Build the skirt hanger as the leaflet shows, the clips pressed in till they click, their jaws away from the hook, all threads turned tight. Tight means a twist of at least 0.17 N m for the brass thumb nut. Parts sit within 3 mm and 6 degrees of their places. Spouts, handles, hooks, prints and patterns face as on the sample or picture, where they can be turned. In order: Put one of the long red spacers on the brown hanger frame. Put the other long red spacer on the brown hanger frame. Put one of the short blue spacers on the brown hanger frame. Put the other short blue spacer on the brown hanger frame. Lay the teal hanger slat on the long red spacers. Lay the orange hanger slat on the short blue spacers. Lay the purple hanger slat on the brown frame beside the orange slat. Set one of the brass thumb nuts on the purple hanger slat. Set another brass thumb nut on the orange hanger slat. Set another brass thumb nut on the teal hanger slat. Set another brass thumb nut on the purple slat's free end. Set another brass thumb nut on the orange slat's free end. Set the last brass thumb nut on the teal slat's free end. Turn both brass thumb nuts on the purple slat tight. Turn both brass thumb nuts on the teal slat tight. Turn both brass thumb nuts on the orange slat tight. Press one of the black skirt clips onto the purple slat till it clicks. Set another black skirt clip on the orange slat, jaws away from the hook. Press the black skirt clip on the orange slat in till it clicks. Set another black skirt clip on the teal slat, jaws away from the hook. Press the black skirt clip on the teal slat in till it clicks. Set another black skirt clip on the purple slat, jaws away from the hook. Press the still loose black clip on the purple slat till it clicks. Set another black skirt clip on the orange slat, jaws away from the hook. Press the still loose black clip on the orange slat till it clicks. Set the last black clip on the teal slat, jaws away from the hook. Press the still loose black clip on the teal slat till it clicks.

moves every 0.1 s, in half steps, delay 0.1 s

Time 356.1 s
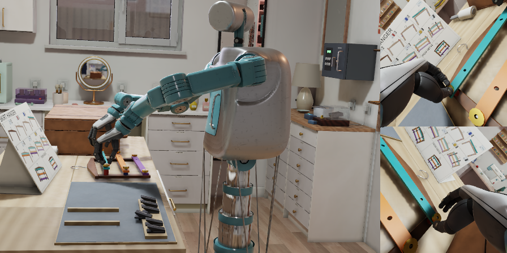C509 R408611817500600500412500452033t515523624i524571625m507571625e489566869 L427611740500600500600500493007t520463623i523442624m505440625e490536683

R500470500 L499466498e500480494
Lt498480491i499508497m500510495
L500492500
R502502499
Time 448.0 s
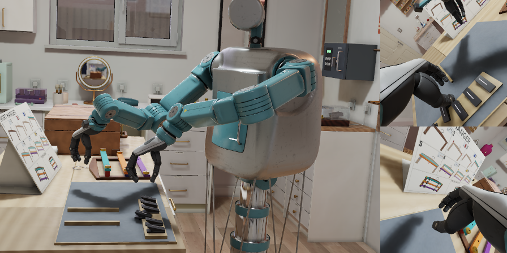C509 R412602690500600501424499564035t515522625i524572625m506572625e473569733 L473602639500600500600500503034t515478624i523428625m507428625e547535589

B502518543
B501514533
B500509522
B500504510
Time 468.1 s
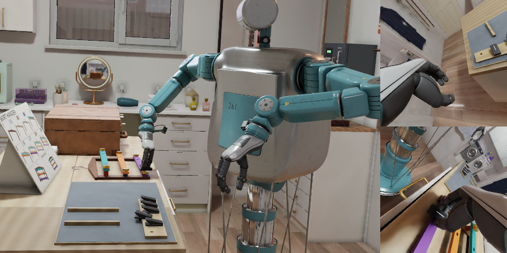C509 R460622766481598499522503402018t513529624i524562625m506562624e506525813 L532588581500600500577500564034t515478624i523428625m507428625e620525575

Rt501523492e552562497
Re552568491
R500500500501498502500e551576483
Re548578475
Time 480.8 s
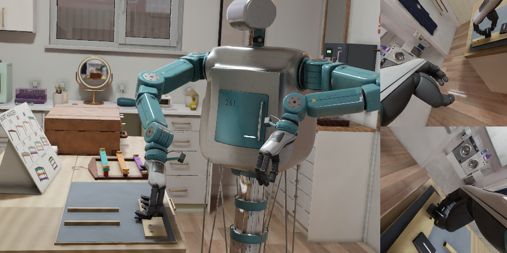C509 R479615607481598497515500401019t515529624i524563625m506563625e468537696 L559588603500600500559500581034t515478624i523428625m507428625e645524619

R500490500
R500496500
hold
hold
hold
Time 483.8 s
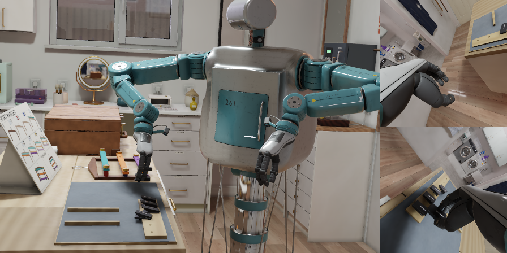C509 R465606665481598497517500401019t515529624i523563625m506563625e436532750 L559588603500600500559500581034t515478624i523428625m507428625e645524619

Re515554522
Re519554521
Re520554518
Re523554515
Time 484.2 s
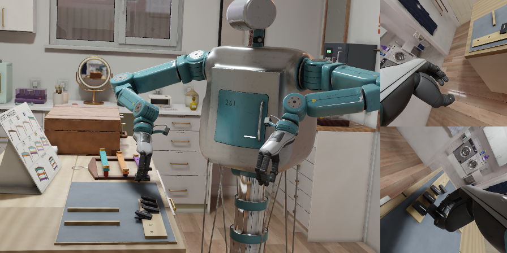C509 R465606665482598497517500401019t515529624i523563625m506563625e439543755 L559588603500600500559500581034t515478624i523428625m507428625e645524619

Re526556514
Re530558512
Re534560511
R499500498e540560509
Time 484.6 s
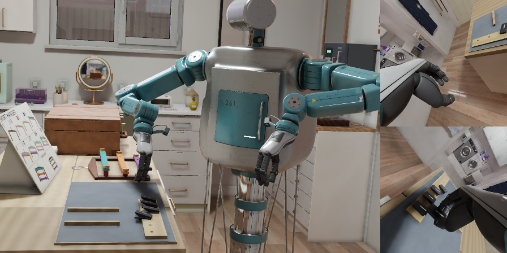C509 R465606665482598497517500401019t515529624i523563625m506563625e444554758 L559588603500600500559500581034t515478624i523428625m507428625e645524619

Re544562505
Re550564503
Re557564498
Re564564493
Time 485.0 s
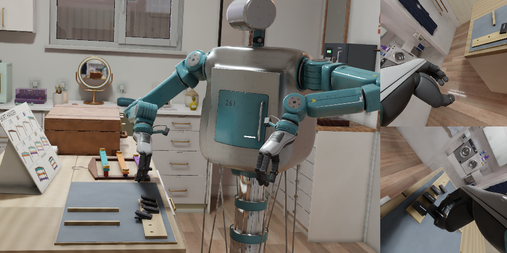C509 R465606665482598497517500401019t515529624i523563625m506563625e453567760 L559588603500600500559500581034t515478624i523428625m507428625e645524619

Re568562487
Re575560483
Re581556476
R500498500501500502500e584550468
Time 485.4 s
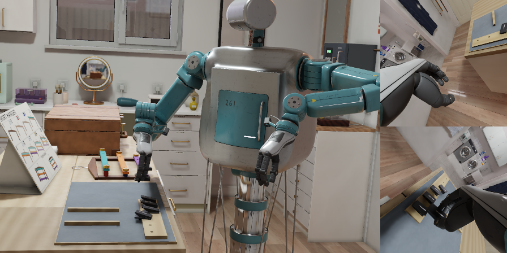C509 R465606665482598496517500401019t515529624i523563625m506563625e467580758 L559588603500600500559500581034t515478624i523428625m507428625e645524619

Re587542463
Re589536458
Re570522465
hold
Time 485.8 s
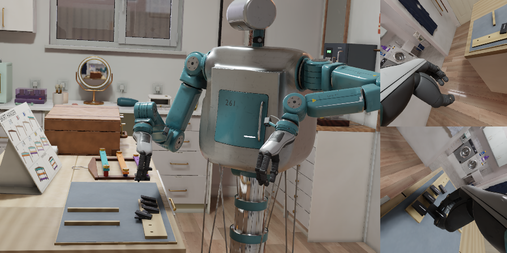C509 R465606665482598496517500401019t515529624i523563625m506563625e485589751 L559588603500600500559500581034t515478624i523428625m507428625e645524619

R500500500
hold
hold
hold
R496500506
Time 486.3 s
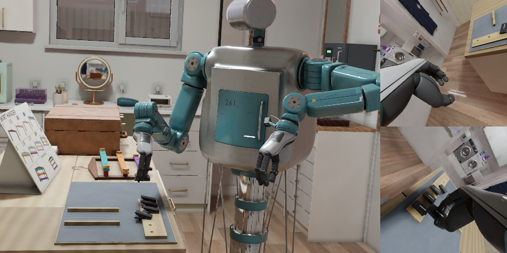C509 R465606665481598497517500401019t515529624i523563625m506563625e489590749 L559588603500600500559500581034t515478624i523428625m507428625e645524619

R489500517501500497500
R481500535500500496500
R472500551502500493500
R460500570501498491500e486498548
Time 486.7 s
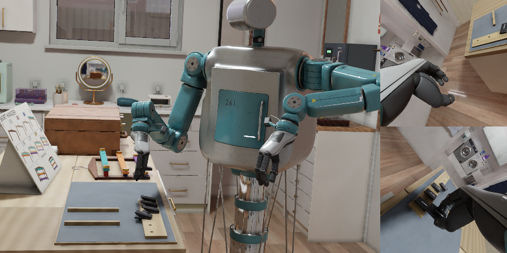C509 R462606670483599497517500401019t515529624i523563625m506563625e488590752 L559588603500600500559500581034t515478624i523428625m507428625e645524619

R453500584502498489500
R448500594502500489500
R449498596503500490500
R452500599503498490500e490484566
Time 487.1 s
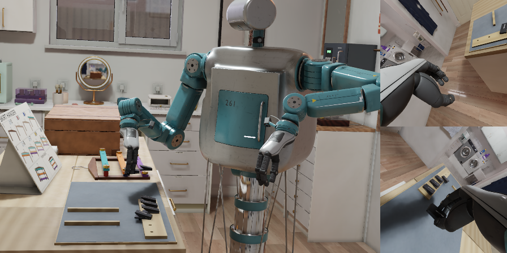C509 R452606688491600498518500402019t515529624i523563625m506563625e485589763 L559588603500600500559500581034t515478624i523428625m507428625e645524619

R457500602e498484563
R465500605500500496500e508484566
R472500607501500497500e515482567
R476500607501500502500e523482566
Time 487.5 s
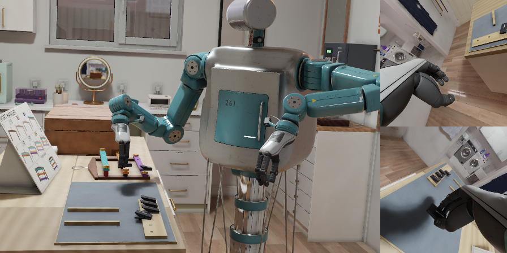C509 R444606709495600498519499402019t515529624i523563625m506563625e484586777 L559588603500600500559500581034t515478624i523428625m507428625e645524619

R483502609500498504500e533482565
R491502608500498506500e542482561
R497500610499500509500e552482558
R501500611500500511500e556482552
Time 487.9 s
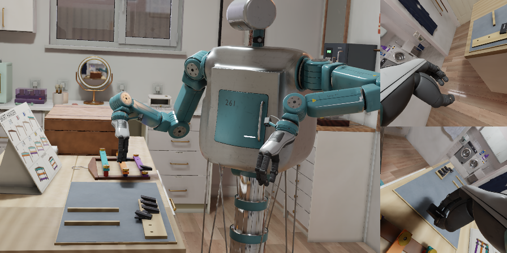C509 R441606729493600497519499402019t515529624i523563625m506563625e491582791 L559588603500600500559500581034t515478624i523428625m507428625e645524619

R502500608498500511500
R502500596500498511500
R501504583499500509500
R500508562500500506500
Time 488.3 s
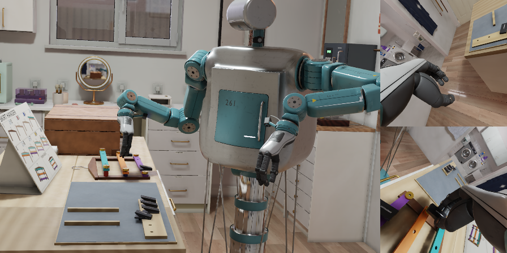C509 R441605751485599496520499402019t515529624i523563625m506563625e503578800 L559588603500600500559500581034t515478624i523428625m507428625e645524619

R501514542
R501518521501500502500
R500520506
R500514500
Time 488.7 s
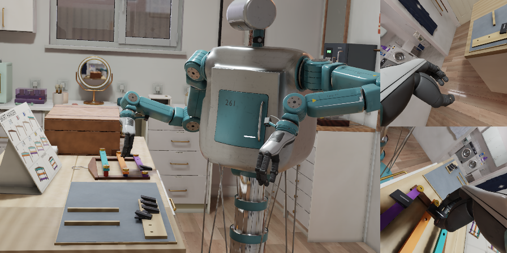C509 R441609761481598495520499402019t515529624i523563625m506563625e508576803 L559588603500600500559500581034t515478624i523428625m507428625e645524619

hold
hold
hold
R500506500
R501514502500498500500
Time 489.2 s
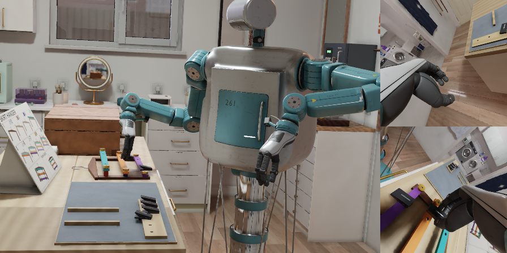C509 R441610761481598495520499402019t515529624i523563625m506563625e508577803 L559588603500600500559500581034t515478624i523428625m507428625e645524619

R501524502498498501500
R501530504498498501500
R501526502499498503500
R501518502
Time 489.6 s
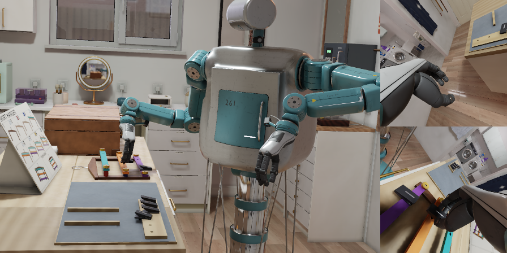C509 R441615762481598494521498402019t515529624i523563625m506563625e509577802 L559588603500600500559500581034t515478624i523428625m507428625e645524619

R500512500
R500510500
R500510500
R500508500
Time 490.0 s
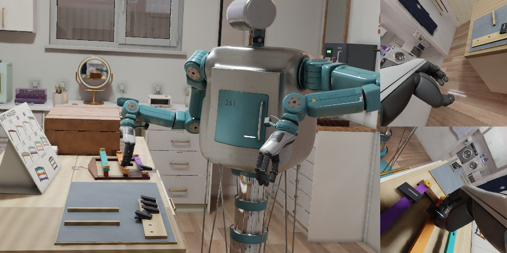C509 R441617762480598494522498402019t515529624i523563625m506563625e510578801 L559588603500600500559500581034t515478624i523428625m507428625e645524619

R500504500
Rt501518495i499492498
hold
hold
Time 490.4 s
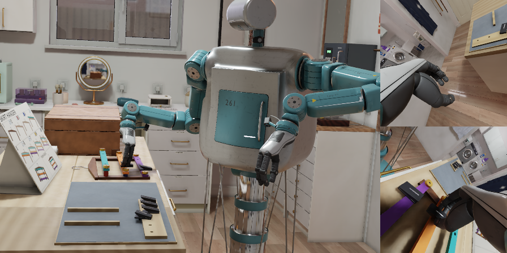C509 R441618762480598494522498402019t515529624i523563625m506563625e510578801 L559588603500600500559500581034t515478624i523428625m507428625e645524619

R500506500
R501514502t501516495
R499518503t501515496
R500524506t501514496i500492498
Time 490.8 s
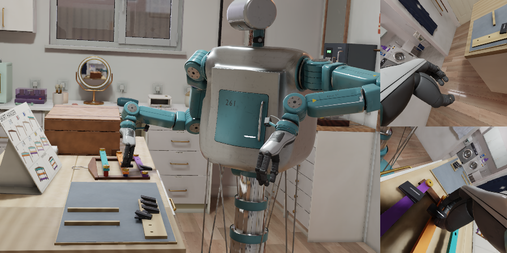C509 R441619762480598494522498402019t515529624i524563626m506563625e510578801 L559588603500600500559500581034t515478624i523428625m507428625e645524619

R500532506t501515496
R499538509t502517495i499491497
R500542511t502519494i498491497m499491497
R499546513t503521493i498490497
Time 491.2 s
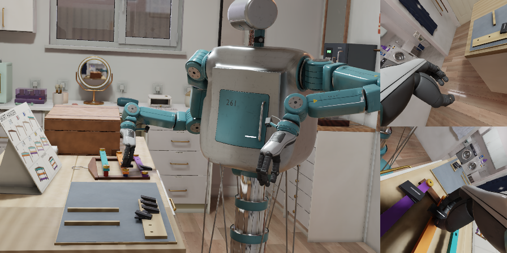C509 R441620762479597492522497402018t514529624i524562625m506562624e511578801 L560588603499600500559500581034t515478624i523428625m507428625e645524619

Rt504527490i498487496m499488495
R494504502500500500500m500488495
hold
hold
